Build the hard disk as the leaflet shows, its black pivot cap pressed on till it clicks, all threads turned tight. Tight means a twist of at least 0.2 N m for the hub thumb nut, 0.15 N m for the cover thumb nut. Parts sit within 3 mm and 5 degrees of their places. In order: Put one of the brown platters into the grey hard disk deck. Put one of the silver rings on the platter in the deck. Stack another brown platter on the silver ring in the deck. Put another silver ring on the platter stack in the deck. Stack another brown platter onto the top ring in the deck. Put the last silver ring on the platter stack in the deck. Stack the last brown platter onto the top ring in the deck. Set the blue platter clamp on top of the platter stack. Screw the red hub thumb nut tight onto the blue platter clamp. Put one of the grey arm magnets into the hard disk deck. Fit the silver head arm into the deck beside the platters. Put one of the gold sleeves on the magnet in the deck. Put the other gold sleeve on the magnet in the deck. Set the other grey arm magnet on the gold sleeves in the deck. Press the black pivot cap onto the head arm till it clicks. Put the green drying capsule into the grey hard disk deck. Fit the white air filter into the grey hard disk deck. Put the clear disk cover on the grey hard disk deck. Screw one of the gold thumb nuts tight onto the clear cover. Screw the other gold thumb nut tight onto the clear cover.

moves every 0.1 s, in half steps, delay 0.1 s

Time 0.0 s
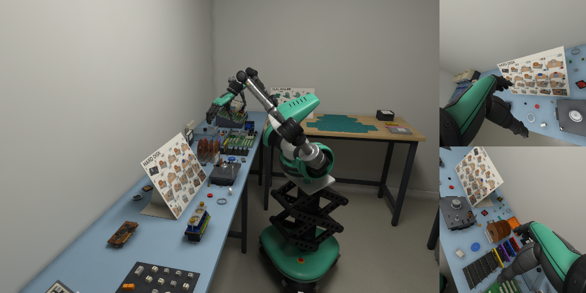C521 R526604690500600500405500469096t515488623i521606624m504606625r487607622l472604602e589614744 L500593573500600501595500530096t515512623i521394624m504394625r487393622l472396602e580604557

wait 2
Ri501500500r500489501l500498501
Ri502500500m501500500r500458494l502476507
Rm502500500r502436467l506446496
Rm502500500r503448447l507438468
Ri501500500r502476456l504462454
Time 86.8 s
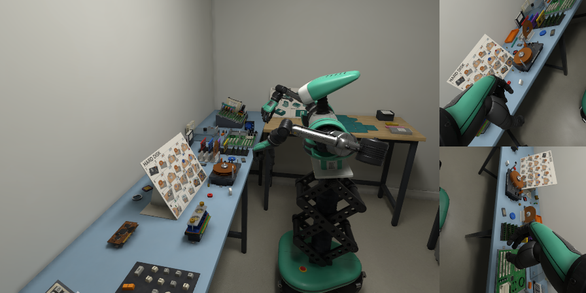C521 R581635709493596526424512436013t515533624i524561625m506561625r490540566l478539559e669625740 L547635534500600500574500433038t515490625i515417626m506456574r490460566l479461559e641605491

R542496593466552496500e540550476
R531508567476538497500e526534481
R517506536488520499500e516518488
hold
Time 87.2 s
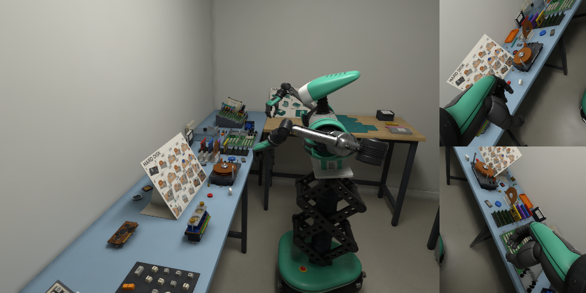C521 R591634728500600501405500467013t515533624i524561625m506561625r490540566l478539559e678637735 L547635534500600500574500432038t515490625i515417626m506456574r490460566l479461559e641605491

hold
hold
R499500502
B500505494
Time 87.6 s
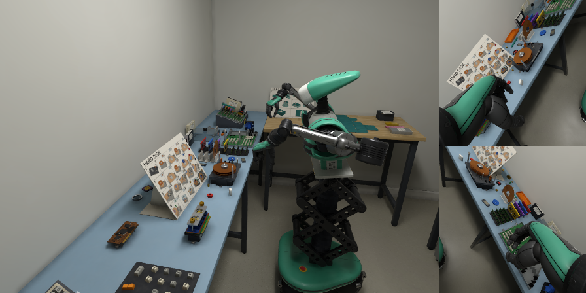C521 R591634729500600500405500470013t515533624i524561625m506561625r490540566l478539559e679637734 L547635534500600500574500432038t515490625i515417626m506456574r490460566l479461559e641605491

B500515484
B501525473
B501535464
B502543455
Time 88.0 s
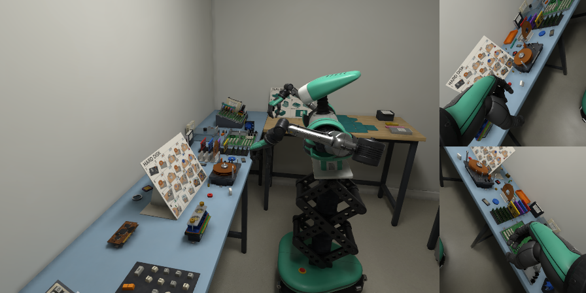C521 R595634727500600500403500474013t515533624i524561625m506561625r490540566l478539559e683637727 L543634534500600499571500429038t515490625i515417626m506456574r490460566l479461559e634605486

B502549448
B503552444
B503554441
B503554441
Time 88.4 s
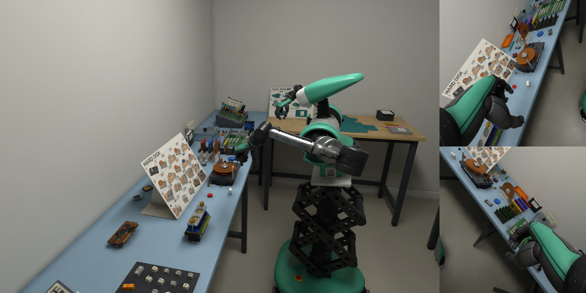C521 R607634713500600500401500489013t515533624i524561625m506561625r490540566l478539559e694637702 L526635530500600500560500420038t515490625i515417626m506456574r490460566l479461559e610605471

B503552443
B502548448
B502542454
B501535463
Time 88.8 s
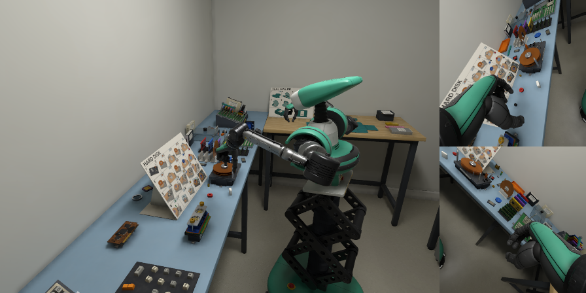C521 R618634697500600500400500506013t515533624i524561625m506561625r490540566l478539559e702637672 L507635530500600500545500411038t515490625i515417626m506456574r490460566l479461559e580605458

B501526473
B500515484
B500506493
B497505493
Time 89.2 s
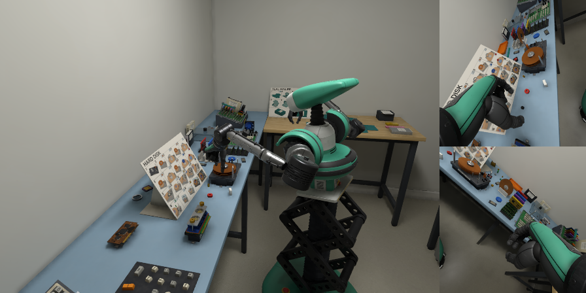C521 R621634688500600501401500514013t515533624i524561625m506561625r490540566l478539559e703637656 L497635531500600500537500407038t515490625i515417626m506456574r490460566l479461559e564605453

B494511486
B491520476
B488528468
B485534460
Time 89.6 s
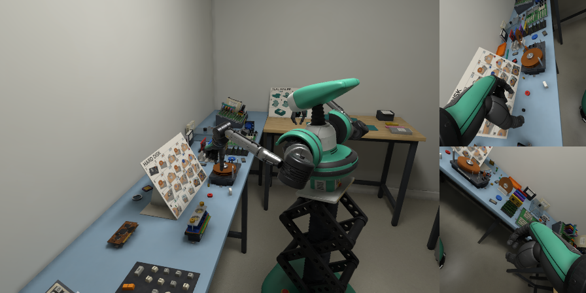C521 R627635685500600500402500518013t515533624i524561625m506561625r490540566l478539559e706637647 L496634534499600499533500406038t515490625i515417626m506456574r490460566l479461559e558605451

B483538455
B482542450
B482544447
B482545446
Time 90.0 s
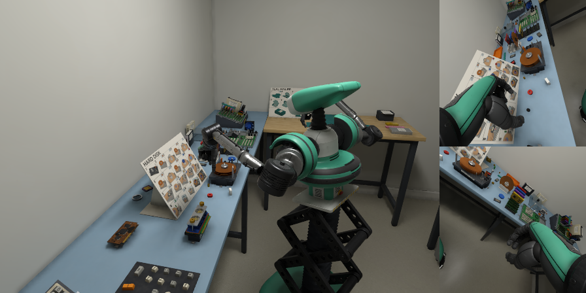C521 R638634666500600500405500531013t515533624i524561625m506561625r490540566l478539559e712637619 L489635533500600500521500402038t515490625i515417626m506456574r490460566l479461559e540605444

B482544447
B482542449
B483539453
B485534459
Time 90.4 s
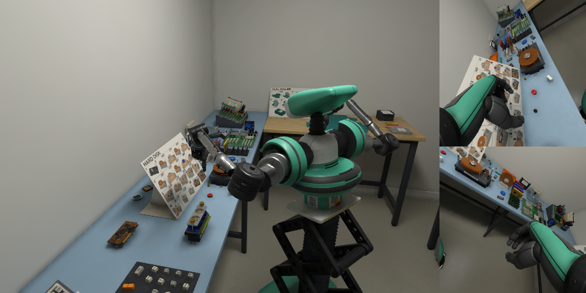C521 R648634643500600500411500546013t515533624i524561625m506561625r490540566l478539559e714637585 L479635535500600500505500400038t515490625i515417626m506456574r490460566l479461559e516605439

B487528466
B490521474
B494514483
B497507492
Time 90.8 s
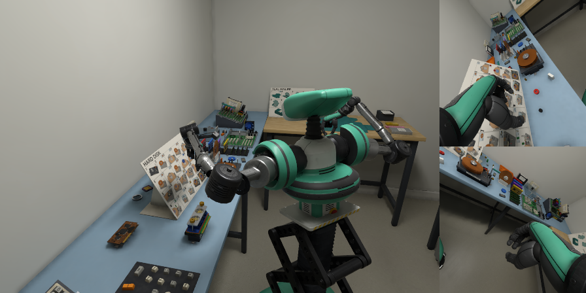C521 R653634626500600501416500555013t515533624i524561625m506561625r490540566l478539559e713637562 L474635537500600500494500400038t515490625i515417626m506456574r490460566l479461559e501605438

B496504494
B491507489
B485513479
B478519469
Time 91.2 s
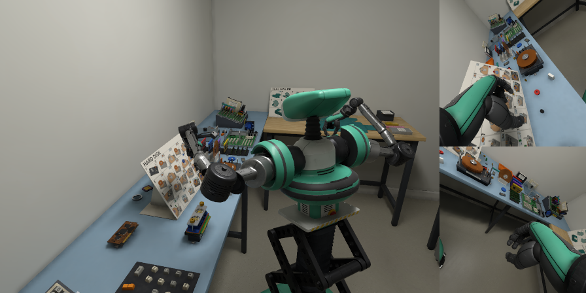C521 R656635623500600500418500557013t515533624i524561625m506561625r490540566l478539559e713637555 L474635539500600500491500400038t515490625i515417626m506456574r490460566l479461559e497605437

B472524461
B467528454
B464531449
B462533446
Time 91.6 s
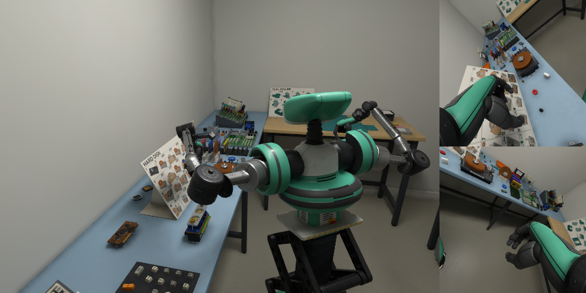C521 R664634600500600500425500566013t515533624i524561625m506561625r490540566l478539559e714637528 L474635537500600500480500402038t515490625i515417626m506456574r490460566l479461559e486605435

B462534446
B462533446
B464532449
B467529453
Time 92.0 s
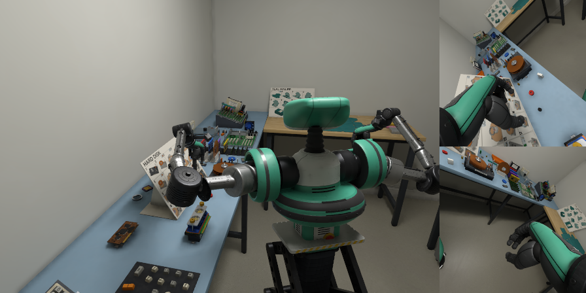C521 R672634568500600500437500577013t515533624i524561625m506561625r490540566l478539559e709637488 L474635536500600500465500406038t515490625i515417626m506456574r490460566l479461559e470605433

B471525459
B477519467
B483514476
B490509485
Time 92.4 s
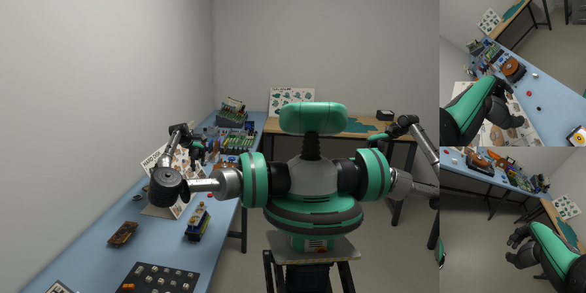C521 R674634542500600501447500585013t515533624i524561625m506561625r490540566l478539559e702637459 L474635535500600500454500411038t515490625i515417626m506456574r490460566l479461559e457605434

hold
hold
hold
hold
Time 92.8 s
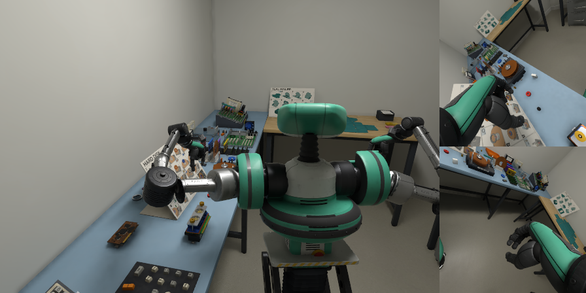C521 R674634537500600500449500586013t515533624i524561625m506561625r490540566l478539559e699637453 L474635535500600500451500413038t515490625i515417626m506456574r490460566l479461559e454605434

hold
hold
hold
hold
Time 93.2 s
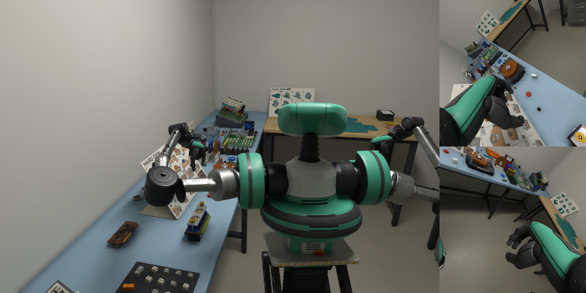C521 R674634537500600500449500586013t515533624i524561625m506561625r490540566l478539559e700637453 L474635535500600500451500413038t515490625i515417626m506456574r490460566l479461559e454605434

L476488497500498500500t500502500i500498500
L444472492500496500500t500508500i500492500
L414458488500492500500t500513500i500487500
L395448488500490500500t500516499i500484499
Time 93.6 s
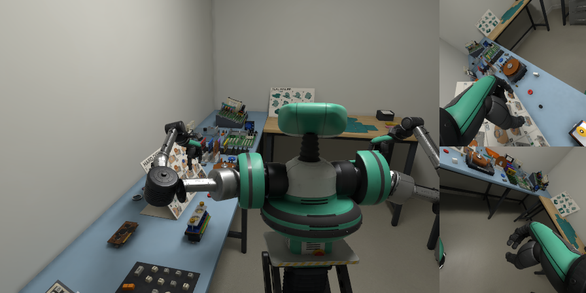C521 R675634537500600500449500586013t515533624i524561625m506561625r490540566l478539559e699637453 L469632535500600500452500412042t515492625i515414626m506456574r490460566l479461559e454605434

L386444490500490500500t500515498i500485498
L384446491498492501500
L382450491498492501500
L381456488499490502500
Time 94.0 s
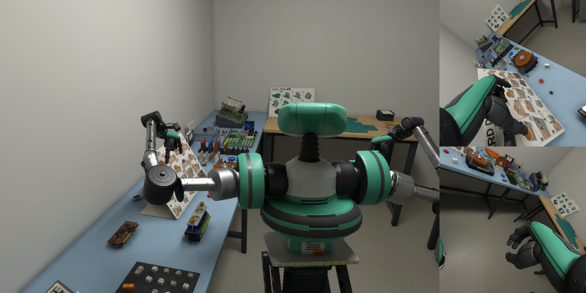C521 R674634537500600500449500586013t515533624i524561625m506561625r490540566l478539559e699637453 L445621532500600500459500409069t515510623i515395624m506456574r490460566l479461559e453605438

L377468485499490502500t500501500
L374482482499490502500
L377510479499490502500
L385538473498490501500
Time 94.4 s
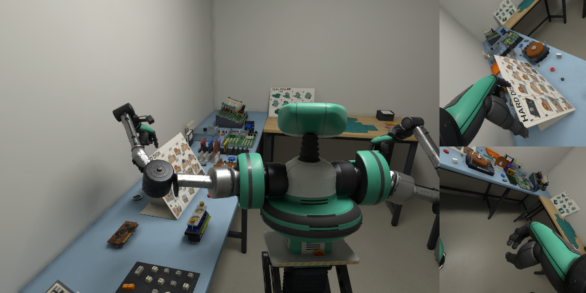C521 R674634537500600500449500586013t515533624i524561625m506561625r490540566l478539559e699637453 L419613529500600501465501406072t515512623i515394624m506456574r490460566l479461559e449605448

L403568470498490501500
L422592467499490502500
L440610468499490502500
L456618473499490502500
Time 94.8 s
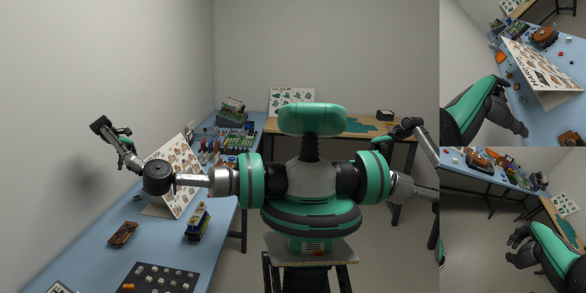C521 R674634537500600500449500586013t515533624i524561625m506561625r490540566l478539559e699637453 L398627523501600500472500404072t515512623i515394624m506456574r490460566l479461559e448608453

L466622480499492502500
L473624486499492502500
L473624492499490502500
L473620500499490502500
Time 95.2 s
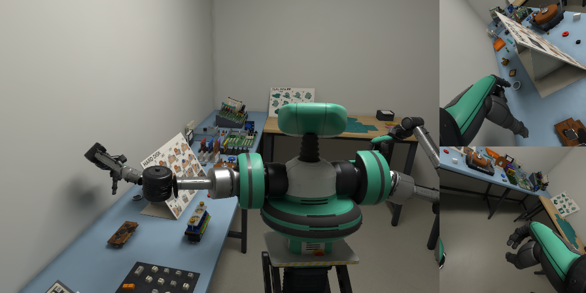C521 R674634537500600500449500586013t515533624i524561625m506561625r490540566l478539559e699637453 L390653519500600500478500402072t515512623i515394624m506456574r490460566l479461559e448611448

L472598509500492500500
L475572516500494500500
L484542512499496502500
L494520505
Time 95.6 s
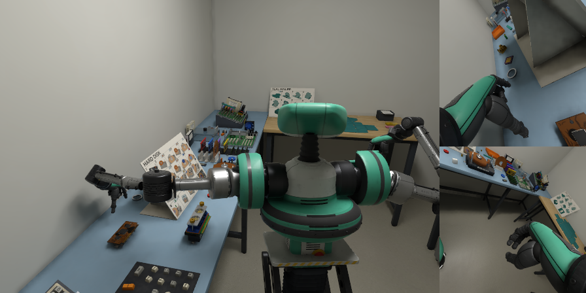C521 R674634537500600500449500586013t515533624i524561625m506561625r490540566l478539559e699637453 L384674520501600500484500401072t515512623i515394624m506456574r490460566l479461559e447616455

hold
hold
hold
hold
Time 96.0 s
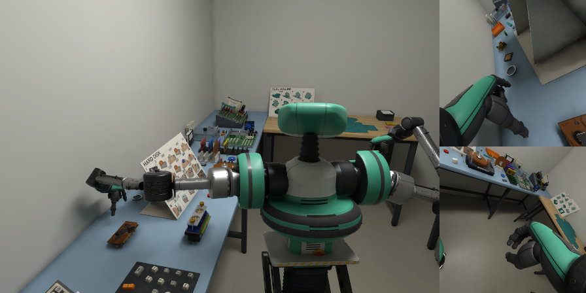C521 R674634537500600500449500586013t515533624i524561625m506561625r490540566l478539559e699637453 L383677521500600500485500401072t515512623i515394624m506456574r490460566l479461559e447616456

hold
L500500500
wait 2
L505502520500502500500
L511506541498502499500
L514508554498504499500
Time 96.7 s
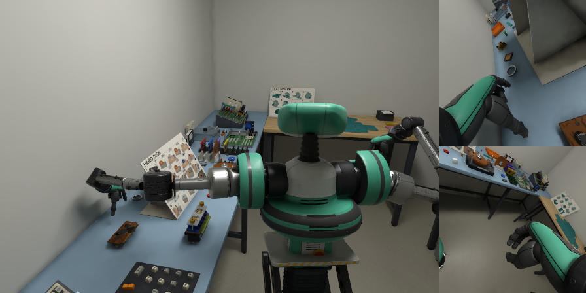C521 R674634537500600500449500586013t515533624i524561625m506561625r490540566l478539559e699637453 L383677522500600500485500401072t515512623i515394624m506456574r490460566l479461559e447617457

L513508556498504501500
L513508556498504501500
L514508554
L512506553500504500500
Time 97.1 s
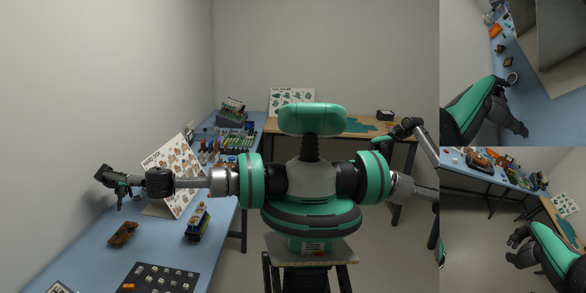C521 R674634537500600500449500586013t515533624i524561625m506561625r490540566l478539559e699637453 L386679534500600498482498402072t515512623i515394624m506456574r490460566l479461559e446619465

L511506547
L508508529
L502510509
hold
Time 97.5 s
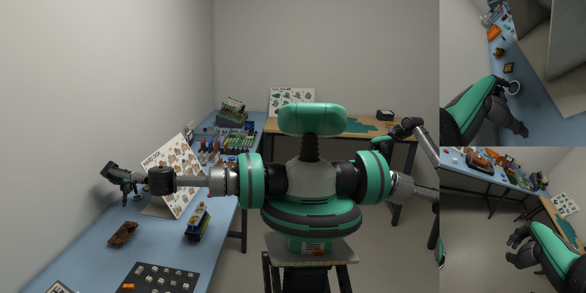C521 R674634537500600500449500586013t515533624i524561625m506561625r490540566l478539559e699637453 L389681543500600498480498402072t515512623i515394624m506456574r490460566l479461559e446621472

hold
L500500500
L500500500498500499500
hold
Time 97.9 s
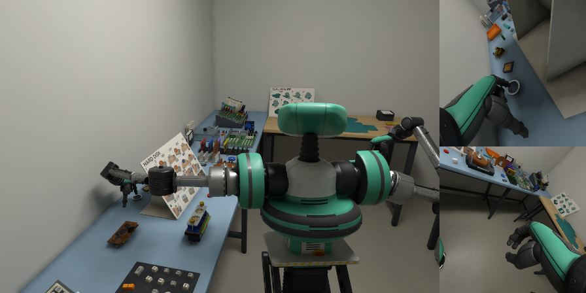C521 R674634537500600500449500586013t515533624i524561625m506561625r490540566l478539559e699637453 L388682543500600498480498402072t515512623i515394624m506456574r490460566l479461559e446621472

hold
hold
L502514501501502502500
L502528501
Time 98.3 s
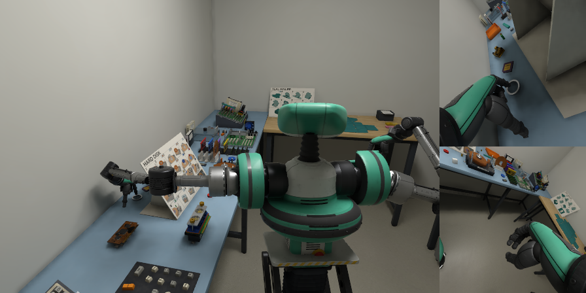C521 R674634537500600500449500586013t515533624i524561625m506561625r490540566l478539559e699637453 L388682543500600497480497402072t515512623i515394624m506456574r490460566l479461559e446621473

L498524491
L495510482
L494502469500498500500
L493500460
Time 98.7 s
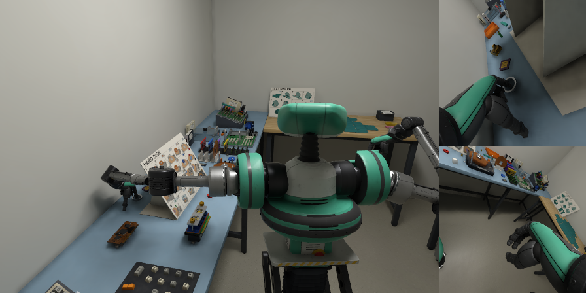C521 R674634537500600500449500586013t515533624i524561625m506561625r490540566l478539559e699637453 L388686542499600498480497402072t515512623i515394624m506456574r490460566l479461559e446621472

L488500447500496500500
L486500433500496500500
L486498427500496500500
L486498427501494498500
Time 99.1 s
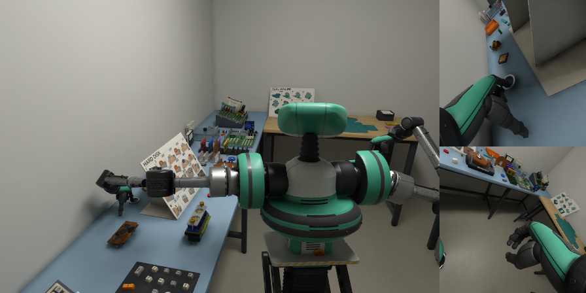C521 R674634537500600500449500586013t515533624i524561625m506561625r490540566l478539559e699637453 L386686531499600497482497402072t515512623i515394624m506456574r490460566l479461559e446619464

L485500429501494498500
L485500429500496500500
L485498429500496500500e505500462
L486494433500496500500e505510462
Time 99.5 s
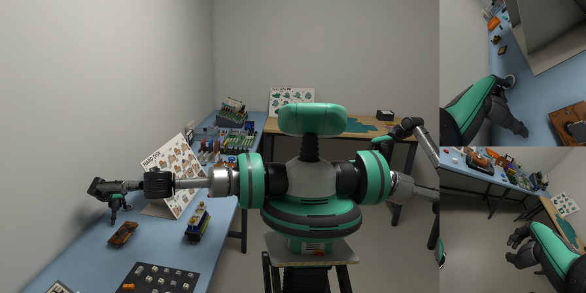C521 R674634537500600500449500586013t515533624i524561625m506561625r490540566l478539559e699637453 L383686515499600498486498401072t515512623i515394624m506456574r490460566l479461559e447616455

L490484455500496500500e507506469
L497474480498498499500
L501478498
hold
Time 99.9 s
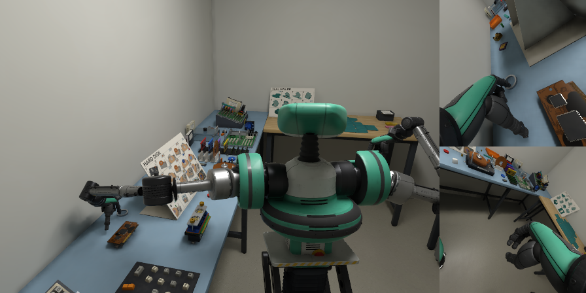C521 R674634537500600500449500586013t515533624i524561625m506561625r490540566l478539559e699637453 L381683505499600498488498401072t515512623i515394624m506456574r490460566l479461559e448616449

hold
hold
L501482513500496500500t500498501i500503501
L504466528502492501500t500492502i500508502
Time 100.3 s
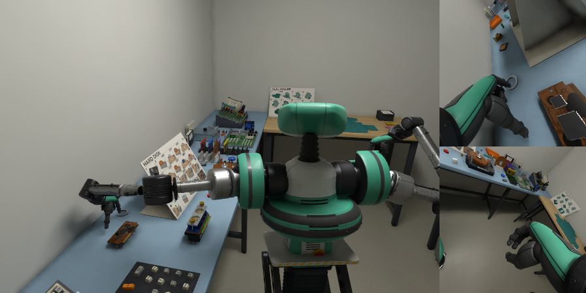C521 R674634537500600500449500586013t515533624i524561625m506561625r490540566l478539559e699637453 L381682505499600497488497401072t515512623i515394624m506456574r490460566l479461559e448616449

L509476557502488499500t500489501i500511501
L512494581502486499500t500488501i500513501
L512504581502488501500t500489500i500511500
L507502562502490501500t500491500i500505500
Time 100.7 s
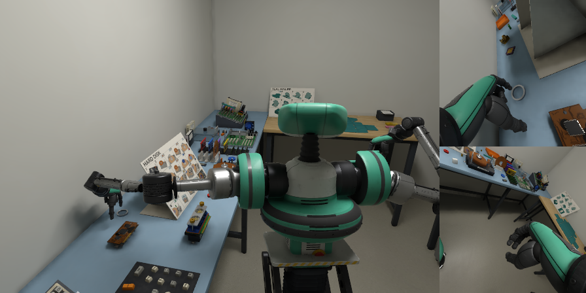C521 R675634537500600500449500586013t515533624i524561625m506561625r490540566l478539559e699637453 L382678517500600499496499400055t515501625i515406625m506456574r490460566l479461559e448615451

L505502535t500497500i500504500
L502506509502498501500t500497500
L501506498t500498500i501505500r500500499
Lt500500499i500501500r499500500
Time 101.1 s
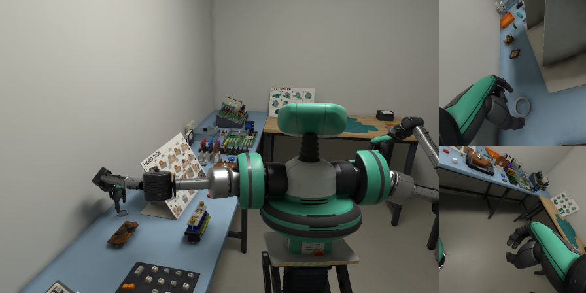C521 R674634537500600500449500586013t515533624i524561625m506561625r490540566l478539559e699637453 L383679525500600500501500400044t515494625i515413625m506456574r490460566l479461559e447615454

Lt500499500i500502500r499500500
Li500499500
Li500499500
Lr501500500
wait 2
L500520500
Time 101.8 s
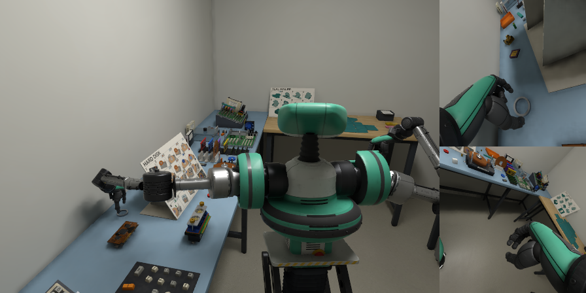C521 R674634537500600500449500586013t515533624i524561625m506561625r490540566l478539559e699637453 L383679525500600500501500400042t515492625i515414626m506456574r490460566l479461559e447615454

L500540500
L500542500
L498530499
L500514500
